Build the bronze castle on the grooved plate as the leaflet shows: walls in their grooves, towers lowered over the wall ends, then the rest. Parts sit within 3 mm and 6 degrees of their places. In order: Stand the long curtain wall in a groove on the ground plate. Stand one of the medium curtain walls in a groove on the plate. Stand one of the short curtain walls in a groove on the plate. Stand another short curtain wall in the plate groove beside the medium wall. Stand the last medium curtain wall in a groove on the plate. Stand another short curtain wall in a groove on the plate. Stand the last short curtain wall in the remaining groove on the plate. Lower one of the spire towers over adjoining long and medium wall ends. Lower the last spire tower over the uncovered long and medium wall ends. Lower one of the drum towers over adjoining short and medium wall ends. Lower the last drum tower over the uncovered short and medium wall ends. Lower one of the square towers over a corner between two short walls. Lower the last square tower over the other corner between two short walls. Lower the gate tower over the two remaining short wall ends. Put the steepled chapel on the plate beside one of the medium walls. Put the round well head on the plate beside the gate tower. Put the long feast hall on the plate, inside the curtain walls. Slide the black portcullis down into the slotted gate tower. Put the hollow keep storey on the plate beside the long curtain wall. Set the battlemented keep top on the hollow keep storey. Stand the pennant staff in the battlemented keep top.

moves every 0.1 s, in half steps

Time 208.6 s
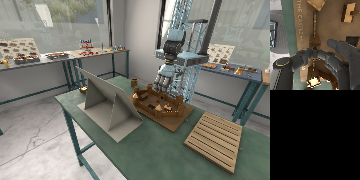C528 R550593439496600496430494429007t500484676i530536678m500514676r470537678e572412467

Rm500501500
R501496502i500501500r500501500
R501484502t500501500i500502500m500501500r500502500
R500470500t500500499m500501500
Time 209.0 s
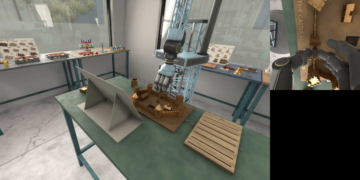C528 R550591439496600496430494429010t500482677i530537678m500515677r470537678e573411468

R500454500t500497500i500504500m500503500r500504500
R498444501t500493499i500505500m500508500r500505500
R498444501t500490500i500504500m500511501r500504500
R500452500t500489500i500501500m500510501r500501500
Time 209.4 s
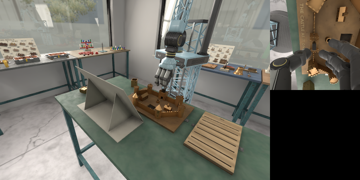C528 R550581439496600496430494429018t500478676i530541678m500520677r470541678e580405479

R500468500t500492500i500499500r500499500
R500482500i500498500r500498500
R499492498i500497500r500497500
Ri500497500r500497500
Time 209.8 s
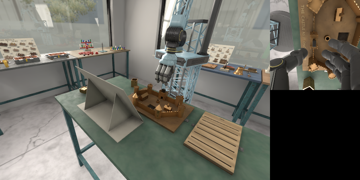C528 R550575439496600496430494429035t500469676i530540678m500527678r470540678e582402484

R500498500i500497500r500497500
Ri500497500r500497500
Ri500497500r500497500
Ri500497500r500496500
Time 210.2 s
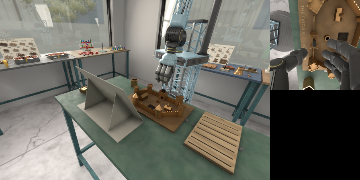C528 R550575439496600496430494429035t500469676i530537678m500528678r470537678e583402484

Rt500499500i500493500m500503501r500493500
Rt500495500i500498500m500506501r500498500
Rt500492500i500503500m500509500r500503500
Rt500489500i500508500m500511500r500508500
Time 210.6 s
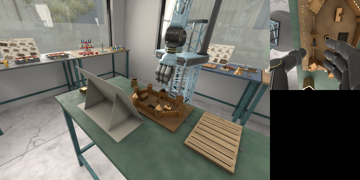C528 R550575439496600496430494429043t500466676i530534678m500532678r470533678e583402484

Rt500488500i500511500m500512500r500511500
Rt500487500i500511500m500512500r500512500
Rt500487500i500512500m500512500r500512500
Rt500487500i500512500m500512500r500512500
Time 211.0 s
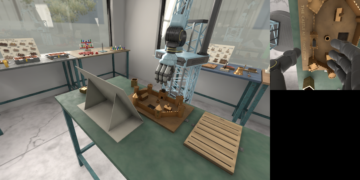C528 R550575439496600496430494429074t500451676i530548678m500548678r470548678e583402484

Rt500487500i500512500m500512500r500512500
Rt500487500i500512500m500512500r500512500
Rt500487500i500512500m500512500r500512500
Rt500487500i500512500m500512500r500512500
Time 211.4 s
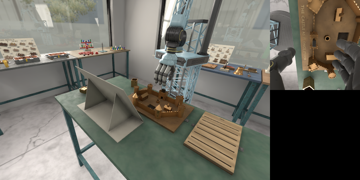C528 R550575439496600496430494429099t500438676i530560678m500560679r470560678e583402484

Rt500487500i500512500m500512500r500512500
Rt500487500i500512500m500512500r500512500
Rt500488499i500512499m500512499r500512499
Rt500489499i500512499m500512499r500512499
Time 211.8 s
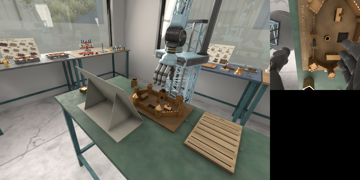C528 R550575439496600496430494429127t500424677i530575678m500575679r470575678e583402484

Rt500489500i500511500m500512500r500511500
Rt500488500i500507501m500511500r500510500
Rt500493501i500508500m500508500r500506501
Rr500505500
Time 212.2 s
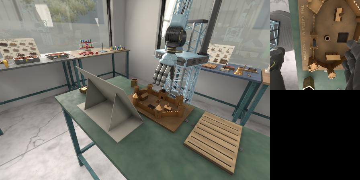C528 R550575439496600496430494429152t500411677i530588678m500590678r470589678e583402484

Rt500496500
Rt500499499i500499500m500499500r500499500
R497488503500498500500t500503499i500494500m500495500r500495500
R492472507t500508499i500491500m500492500r500491500
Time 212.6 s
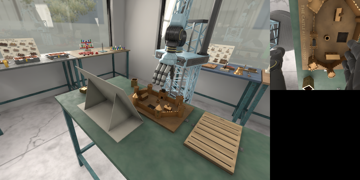C528 R550574439496600496430494428152t500410677i530588678m500589678r470588678e583402485

R470474521502492499500t500509499i500490500m500490500r500490500e497488530
R446492539502484499500t500510500i500490500m500490500r500490500
R426510549503480497500t500509500i500490500m500489500r500490500e463502497
R418518555504480499500t500507500i500489500m500489500r500489500e465510481
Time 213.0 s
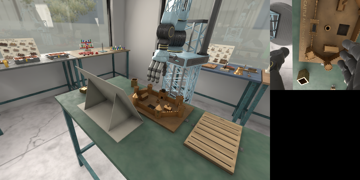C528 R537572448498600497440496420128t500423676i530573678m500574678r470574678e578401489

R418520555504478499500t500506500i500489500m500489500r500489500e465514469
R418522558504478499500t500506500i500488500m500489500r500489500e463516466
R419522562502478499500t500507500i500488500m500489500r500489500e460518466
R423522567502478499500t500508500i500495500m500495500r500491500e458520467
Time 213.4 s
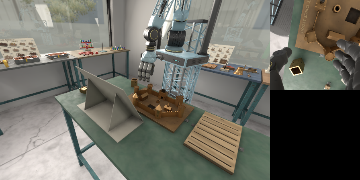C528 R519577461500600498453499411108t500430677i530560678m500561678r470561678e569404483

R431522570503478500500t500508499i500495500m500495500r500496500e456520474
R438522572501478502500t500509499m500496500r500497500e455520481
R445520577498478501500t500501500i500499500m500499500r500500499e453518485
R453520580498478501500t500505501i500495500m500495500r500494500e451516489
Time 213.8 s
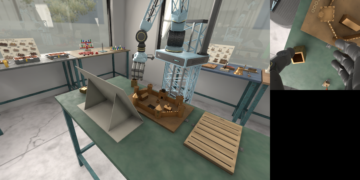C528 R508581475500600498467499406098t500437676i530557678m500558678r470557678e559408479

R460520582500480503500t500501500i500499500m500499500r500499500e449516494
R462520581500480503500t500505500e451518495
R468522573500482500500t500507500i500498500m500497500r500498500e447522493
R476530552500488500500t500501500i500501500m500501500r500501500e442522500
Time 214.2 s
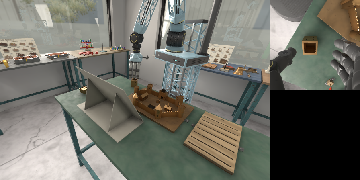C528 R499586494500600497482497402091t500441676i530555678m500555678r470555678e547412478

R487534530501494502500t500501500
R495530515501496502500
R501520504m500501500e468506515
R500510500e482500513
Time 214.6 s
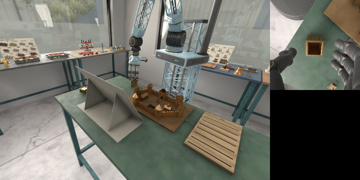C528 R498592496500600498485498401092t500441676i530556678m500557678r470556678e537415480

Re494500505
hold
hold
hold
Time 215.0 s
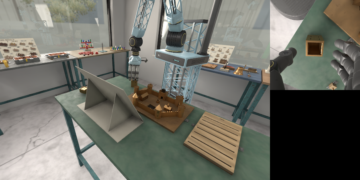C528 R498592496500600498484498401092t500441676i530556678m500557678r470556678e536415480

R500514500t500503500i500497500m500497500r500497500
R500528497t500506500i500494500m500494500r500494500
R499534498t500509500i500490500m500491500r500491500e459520504
R500532500t500510500i500489500m500489500r500489500e460520506
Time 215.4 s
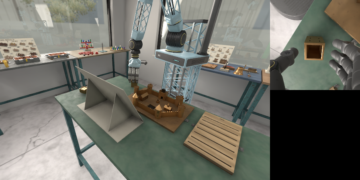C528 R497598496500600498484498401080t500447676i530549678m500550678r470550678e530418480

R501524502t500511500i500488500m500488500r500488500e470514508
R500514500t500511500i500488500m500488500r500488500e480508507
R500506500t500512500i500488500m500488500r500488500e490504504
Rt500512500i500488500m500488500r500488500e497500503
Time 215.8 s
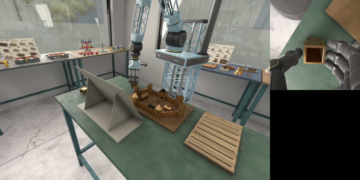C528 R498601496500600498485498401055t500459676i530536678m500536678r470536678e525420481

Rt500512500i500488500m500488500r500488500
Rt500512500i500495500m500495500r500495500
Rt500506498i500498499m500497499r500498499
R500500500t500517494i500492497m500492497r500493497
Rt500527490i500486495m500486495r500486495
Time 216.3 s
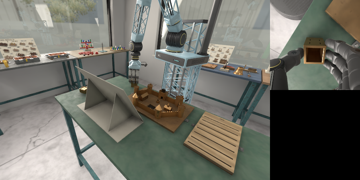C528 R497601496500600498485498401047t500463677i530532678m500533679r470532678e525420481

Rt500529489i500485495m500484495r500485495
Rt500529490i500484496m500484496r500485496
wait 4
R500496500
hold
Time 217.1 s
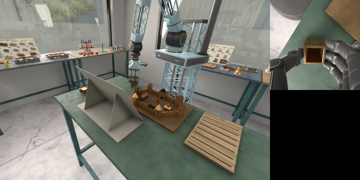C528 R497601496500600498485498401046t500464676i530531678m500533678r470531678e525421481

hold
hold
R500476500
R502454499
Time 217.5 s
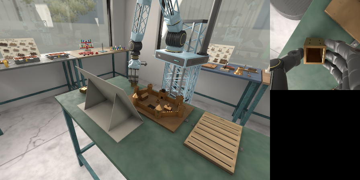C528 R497598496500600498484498401046t500464676i530532678m500533678r470531678e527420481

R506436492498498501500e573456508
R507424483500494500500e582452524
R509420468500490500500e589452529
R518424445500482500500e589458532
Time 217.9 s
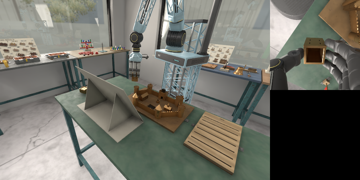C528 R499585492500600497489497401046t500464676i530531678m500533678r470531678e544409486

R525440422502474499500e577468521
R529460406503468500500e561486500
R531480396500466500500e547500481
R534492393500464500500
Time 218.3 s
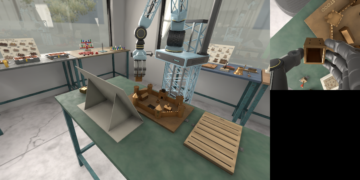C528 R506576470500600498514498401046t500464676i530531678m500533678r470531678e558405486

R536496395499464498500
R534496393497464500500
R533498392497464500500
R534498393499464498500e523516459
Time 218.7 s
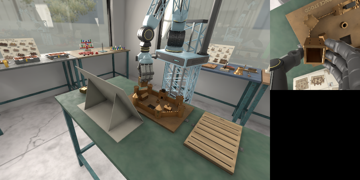C528 R513576446501600498541498409046t500464676i530531678m500533678r470531678e563407478

R534496393499464498500e523518459
R534496393497464500500e518518463
R533498397497466500500e514520464
R531504402497466500500e510524462
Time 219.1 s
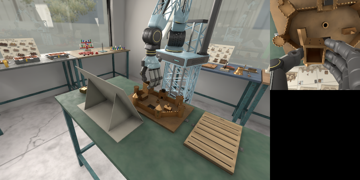C528 R521577424502600499563497423046t500464676i530531678m500533678r470531678e568411469

R527518415497472500500e501528459
R520540443497482500500e488534455
R509556471497490500500e476538454
R502562490e469538461
